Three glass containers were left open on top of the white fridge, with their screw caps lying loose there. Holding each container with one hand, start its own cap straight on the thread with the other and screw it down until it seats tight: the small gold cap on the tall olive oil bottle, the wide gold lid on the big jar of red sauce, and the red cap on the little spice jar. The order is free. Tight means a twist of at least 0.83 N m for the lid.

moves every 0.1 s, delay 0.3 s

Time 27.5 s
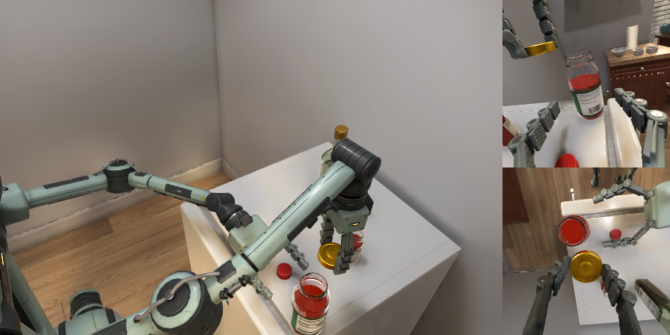C542 R544661366500600500477500597059e479632321 L522687367563523426424500435100e409687450

L515507483
L516505482
L515503483
L512502485500500500462
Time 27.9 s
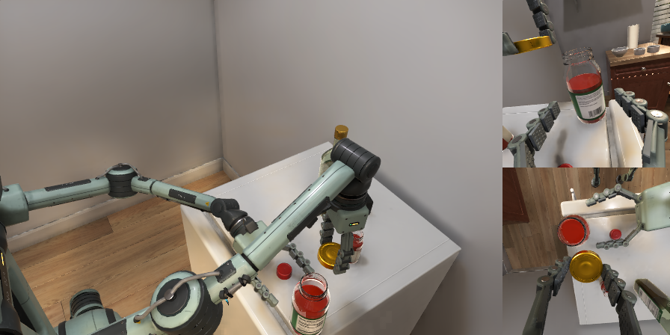C542 R544661366500600500477500597059e479632321 L526689363563523426424499435100e412688446

L508501490
L505500494
L503500498
hold
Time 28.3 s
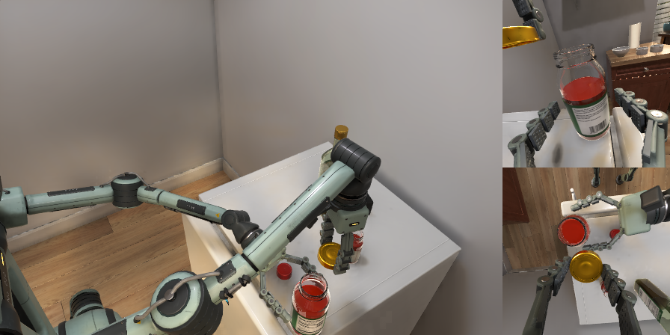C542 R544661366500600500477500597059e479632321 L532691355563523425423499436100e417689437

L500500500
hold
hold
R497501496
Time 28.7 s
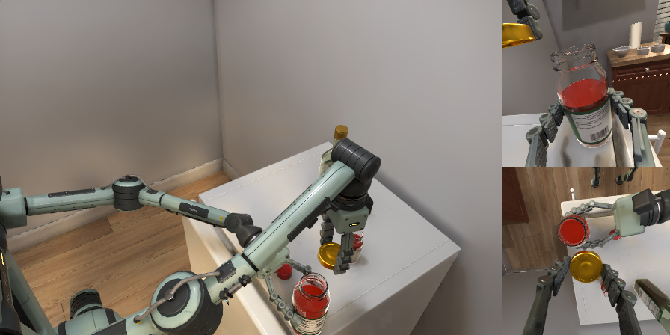C542 R544661366500600500477500597059e479632321 L533691354563523426424499436074e418688435

R492502490
R486502482
R481503477e504502452
R481505477e500499456
